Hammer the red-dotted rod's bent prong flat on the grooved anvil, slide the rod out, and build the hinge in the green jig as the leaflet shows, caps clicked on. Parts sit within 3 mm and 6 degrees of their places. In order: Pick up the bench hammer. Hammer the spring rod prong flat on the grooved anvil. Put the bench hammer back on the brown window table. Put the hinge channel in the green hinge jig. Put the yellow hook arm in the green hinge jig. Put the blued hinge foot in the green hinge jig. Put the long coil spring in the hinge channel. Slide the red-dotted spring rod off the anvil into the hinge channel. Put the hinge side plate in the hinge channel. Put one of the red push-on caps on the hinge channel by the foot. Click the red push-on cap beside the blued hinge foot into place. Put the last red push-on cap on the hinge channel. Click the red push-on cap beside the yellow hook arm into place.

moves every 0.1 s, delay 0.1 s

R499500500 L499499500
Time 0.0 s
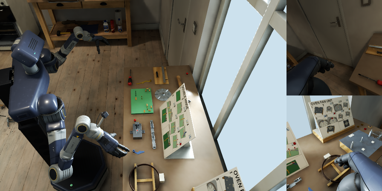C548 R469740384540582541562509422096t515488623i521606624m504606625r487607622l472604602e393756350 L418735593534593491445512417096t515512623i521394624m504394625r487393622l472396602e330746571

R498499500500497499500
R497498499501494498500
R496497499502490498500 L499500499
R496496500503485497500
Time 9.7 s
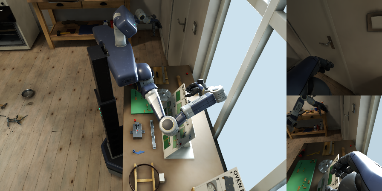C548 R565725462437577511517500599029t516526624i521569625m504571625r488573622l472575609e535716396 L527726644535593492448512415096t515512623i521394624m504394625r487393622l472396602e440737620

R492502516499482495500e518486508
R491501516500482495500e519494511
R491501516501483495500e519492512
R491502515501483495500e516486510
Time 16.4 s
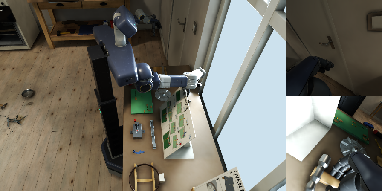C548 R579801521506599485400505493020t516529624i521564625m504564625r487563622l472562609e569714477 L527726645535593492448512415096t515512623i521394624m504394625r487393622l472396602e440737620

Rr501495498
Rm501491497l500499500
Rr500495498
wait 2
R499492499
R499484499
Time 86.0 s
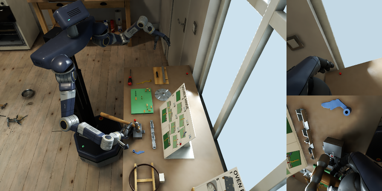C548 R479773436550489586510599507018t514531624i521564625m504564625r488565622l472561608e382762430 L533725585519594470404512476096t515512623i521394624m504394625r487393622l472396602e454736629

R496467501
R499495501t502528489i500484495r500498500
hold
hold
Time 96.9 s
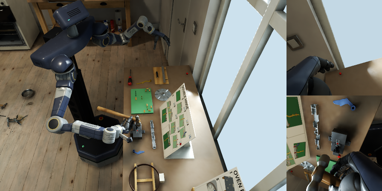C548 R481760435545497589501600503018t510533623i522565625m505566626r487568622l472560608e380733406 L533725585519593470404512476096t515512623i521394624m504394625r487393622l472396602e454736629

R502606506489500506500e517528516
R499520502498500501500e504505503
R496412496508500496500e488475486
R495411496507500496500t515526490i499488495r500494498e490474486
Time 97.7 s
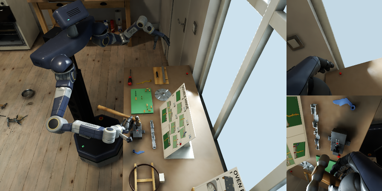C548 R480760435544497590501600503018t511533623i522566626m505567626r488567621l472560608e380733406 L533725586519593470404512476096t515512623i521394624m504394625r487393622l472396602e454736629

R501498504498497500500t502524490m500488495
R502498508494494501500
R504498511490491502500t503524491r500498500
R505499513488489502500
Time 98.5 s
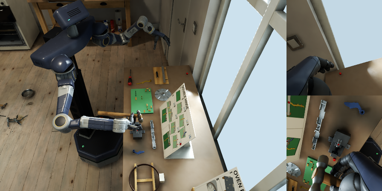C548 R484761444521523595499597477017t507533623i521564625m505567626r488570622l472560608e395722403 L533725585519594470404512476096t515512623i521394624m504394625r487393622l472396602e454736629

R506499516487488502500t504524490i499484494
R506499516486488502500
R506499517486488501500
R506499517486488500500
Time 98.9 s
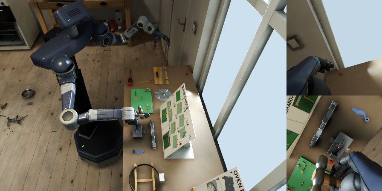C548 R486762450505540591502591459017t505533622i522563625m505567626r488570622l472560608e404715403 L533725585519593470404512476096t515512623i521394624m504394625r487393622l472396602e454736629

R506499517486488499500
R506499517486488498500t504524491i498485495r500497499
R506499517487488496500
R506499517487488495500
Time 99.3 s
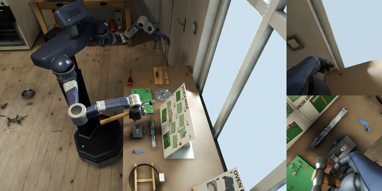C548 R489763457489559580513581442017t505533622i522563625m505567626r488570622l472560608e415708407 L533725585519593470404512476096t515512623i521394624m504394625r487393622l472396602e454736629

R505499516487488495500e520484510
R505499517487488495500
R505499517487488495500
R505498517487488495500
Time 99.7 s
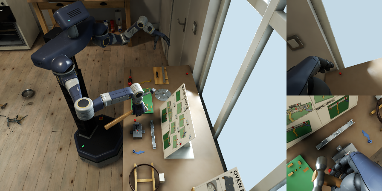C548 R491764464481575564530566431017t504533622i521563625m505567626r488571621l472560608e424702411 L533725585519593470404512476096t515512623i521394624m504394625r487393622l472396602e454737629

R504499517487488494500
R504499518488488493500
R504500517488488493500
R504500517489488492500e515489514
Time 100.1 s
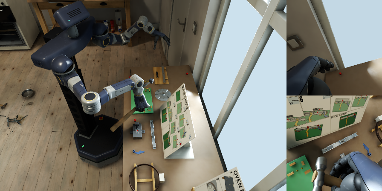C548 R494764472478587544549549428017t504533622i521563625m505567626r488571621l472560608e432697417 L533725586519593470404512476096t515512623i521394624m504394625r487393622l472396602e454736629

R504500518490488490500
R503500517490488489500
R502500516491488489500
R503499516491488489500
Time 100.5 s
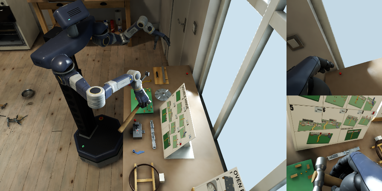C548 R496766479485596525568529432017t503533622i521563625m505567626r488571621l472560608e437693423 L533725586519593470404512476096t515512623i521394624m504394625r487393622l472396602e453736629

R503503517491488490500t511512496i500495499m500494499r500498500l500500501
R503504517491488489500r500498500e511496514
R502503516492488489500t507488508i501507505m499498502r500497501l500496501e510496514
R502502515492489490500t505488507i501506504m499497501r500497501l500495500e509499512
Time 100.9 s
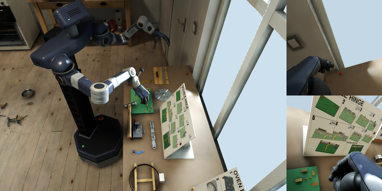C548 R499767486498599510583508444000t510551617i520550621m505559624r488566621l472560609e442692429 L533725586519593470404512476096t515512623i521394624m504394625r487393622l472396602e453736629

R501501511494492492500t505491506i500503503m500496500r500496501l500494500e507499510
Rt503499502i500497501m500494500r500495500l500496500e503500504
Ri500495500m500495500r500494500
Rt500502499i500497499m500499499r500493500
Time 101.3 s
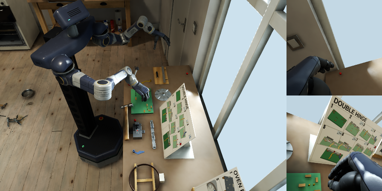C548 R500767491508600502589494454000t515541624i521555626m504555625r488562622l472554609e444691433 L533725586519593470404512476096t515512623i521394624m504394625r487393622l472396602e454736629

R496500499500499500500t500505498r500493500
R489502499500496498500t500497499i500505499m500507500r499501500l499506500
R482506498501492497500t500486500i500512500m500514501r500512500l499515500
R475509497502489496500t500479500i500516500m500514500r500517500l500516500
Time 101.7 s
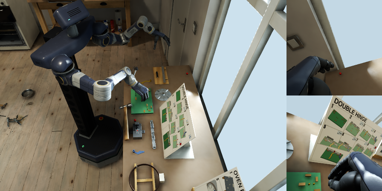C548 R498768490509600502590493457000t515543624i521554625m504555625r488555622l472554610e444691431 L533725586519593470404512476096t515512623i521394624m504394625r487393622l472396602e453736629

R469511496502486495500i500514500m500513500l500511500e482503478 L498498499
R466512496501485495500t500491500i500508500l501509500e481503478
R465512496501484495500e478508478
R465513497502484495500e476508477
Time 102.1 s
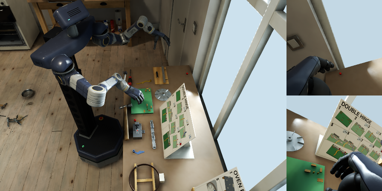C548 R486773489515599507596487475033t515523624i521571625m504571625r488571622l472571610e437693422 L533725586519593470404512476096t515512623i521394624m504394625r487393622l472396602e454736629

R466513497502485495500
R467512497502485495500
R470511497502486496500
R476508497501489497500
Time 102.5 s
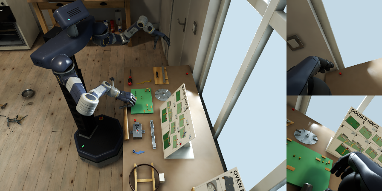C548 R472778488520597514598480498035t515522624i521571625m504572625r488572622l473575610e425698412 L533725586519593470404512476096t515512623i521394624m504394625r487393622l472396602e454736629

R483505498501493498500e484504492
R492502500501496499500
R498500500
hold
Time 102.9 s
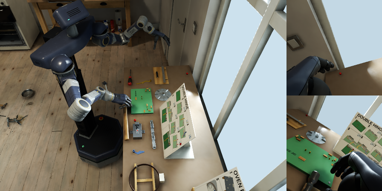C548 R464781487522596518597476510035t515522624i521571625m504572625r488572622l473575610e417700407 L533725585519593470404512476096t515512623i521394624m504394625r487393622l472396602e454736629

hold
hold
hold
R499500499
R500501498
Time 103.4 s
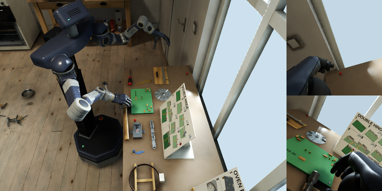C548 R465781487521596518597477510035t515522624i521571625m504572625r488572622l473575610e417700407 L533725586519593470404512476096t515512623i521394624m504394625r487393622l472396602e454736629

hold
hold
R495508500
R493518500
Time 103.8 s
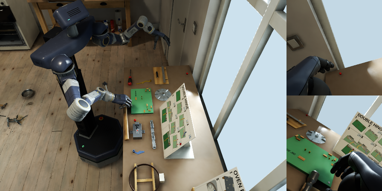C548 R465781487522596518597476510035t515522624i521571625m504572625r488572622l473575610e417700407 L533725586519593470404512476096t515512623i521394624m504394625r487393622l472396602e454736629

R492524499e498521500
R492526498e497522501
R496524499500500501500
R500521500
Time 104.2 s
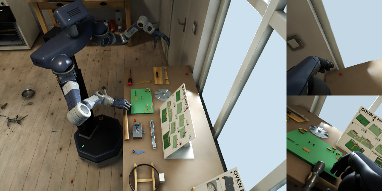C548 R462792486521596518597477510035t515522624i521571625m504572625r488572622l473575610e415709407 L533725586519593470404512476096t515512623i521394624m504394625r487393622l472396602e454736629

R502517501
R503514500
R502508500
hold
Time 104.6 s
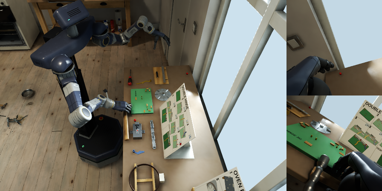C548 R463800486520596518597478510035t515522624i521571625m504572625r488572622l473575610e415716408 L533725586519593470404512476096t515512623i521394624m504394625r487393622l472396602e454736629

hold
hold
R500502499
R500504499
R500503500
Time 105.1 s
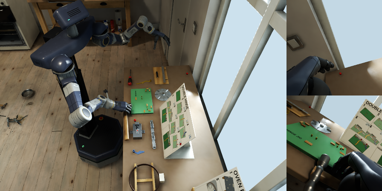C548 R464800486521596518597477510035t515522624i521571625m504572625r488572622l473575610e415717408 L533725586519593470404512476096t515512623i521394624m504394625r487393622l472396602e454736629

R499502500
hold
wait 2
Rt500505500i500496500m500495500r500494500l500497500
hold
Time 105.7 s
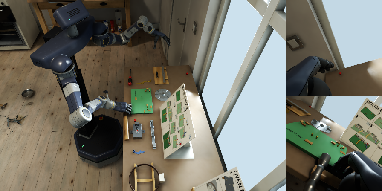C548 R464801486521596518597477510035t515522624i521571625m504572625r488572622l473575610e415718408 L533725586519593470404512476096t515512623i521394624m504394625r487393622l472396602e454736629

Ri500496500m500495500r500494500l500497500
Rt500504500i500496500m500495500r500494500l500496500
Ri500496500m500495500r500499499l500495500
Rt500503500i500495500m500499500
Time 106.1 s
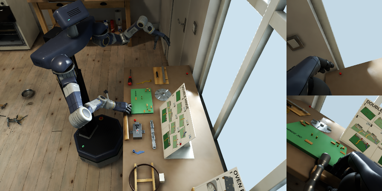C548 R464801486521596518597477510025t515527624i521567625m504567625r487566622l473571610e415718408 L533725586519593470404512476096t515512623i521394624m504394625r487393622l472396602e454736629

Rt500499500i500499500m500499500r500498499l500493499
Rt501510497i500495498m500497498r500499500
Rt502521493i499489496m500493497r500498500
Rt503528490i499485495m500492497r500496499
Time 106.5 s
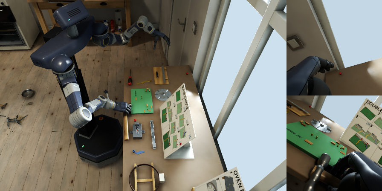C548 R464801486521596518597477510020t515530624i521565625m504565625r487565622l473563609e415718408 L533725586519593470404512476096t515512623i521394624m504394625r487393622l472396602e454736629

R499499500
Ri500485495m501491497r501495499
Rt503526490
Rl500499500
Rm500492497
hold
hold
R499499501
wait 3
R499491500e504491500
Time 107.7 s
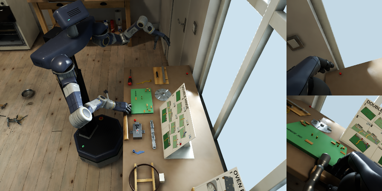C548 R464801486520596518597478510018t516531624i522564625m504564625r488564622l473562609e415718408 L533725585519593470404512476096t515512623i521394624m504394625r487393622l472396602e454736629

R499482500
R499473500
R500466500
R509464501500503502500e513466503
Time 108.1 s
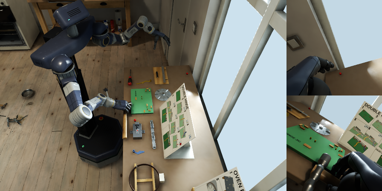C548 R464793487520596518597478510018t516531624i522564625m504564625r488563622l473562609e416709407 L533725586519593470404512476096t515512623i521394624m504394625r487393622l472396602e454736629

R518468503500507504500e525465511
R526477506501510506500e530472517 Le501499499
R532486507502512508500e530478521
R533490508502513508500t501526489r500496498e530481524
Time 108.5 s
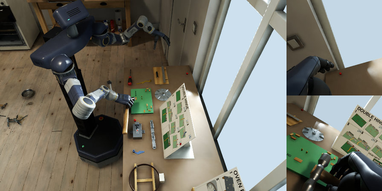C548 R471782488516597517599484500018t516531624i522564625m504564625r488563622l473562609e424699412 L533725586519593470404512476096t515512623i521394624m504394625r487393622l472396602e454736629

R533490507501513508500e527485525
R533490507501513508500e523487523
R532490506502513507500e521488524
R528491505502511506500e516491519
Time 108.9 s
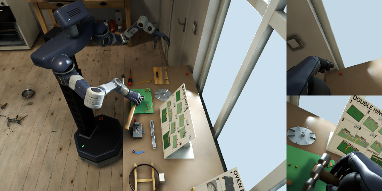C548 R486779492506598516598497480018t516531624i522564625m504564625r488563621l473562609e436692422 L533725586519593470404512476096t515512623i521394624m504394625r487393622l472396602e454736629

R522492504501509505500e512495515
R511494502500505503500e507499509
Rt500526490r500497499e502499503
hold
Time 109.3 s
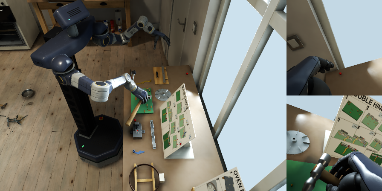C548 R496776494500598517594506468018t517531624i522565625m504564625r488563621l473562609e442690429 L533725586519593470404512476096t515512623i521394624m504394625r487393622l472396602e453736629

hold
hold
hold
B501500503
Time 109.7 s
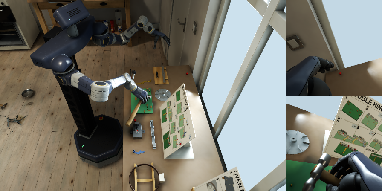C548 R496776494500598517594505468018t516531624i522565625m504564625r487563621l473562609e442689429 L533725586519593470404512476096t515512623i521394624m504394625r487393622l472396602e454736629

B503501514
B507502528
B510504542
Rt499525490 B513505554
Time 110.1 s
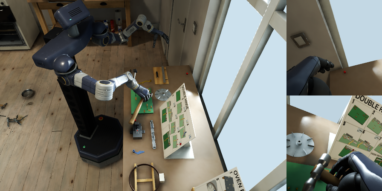C548 R501776503499598518597505475018t516531624i522565625m504564625r487563621l473562609e452689434 L531725597522594472406512468096t515512623i521394624m504394625r487393622l472396602e448736634

R500499501 B515506563
B517506568
B517506571
B517506571
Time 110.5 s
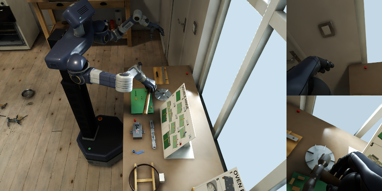C548 R511776525496598517600505493018t516531624i522565625m504564625r487563621l473562609e471690445 L524725623526593476413512452096t515512623i521394624m504394625r487393622l472396602e438736643

B516506567
B514506560
B512505550
B509503538
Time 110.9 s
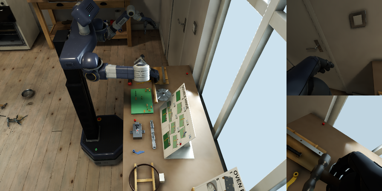C548 R517776550493598516599505513018t516531624i522564625m504564625r487563621l473562609e494690466 L510725649530593481424512436096t515512623i521394624m504394625r487393622l472396602e421736652

B506502524
B503501510
hold
R499498498501500500500
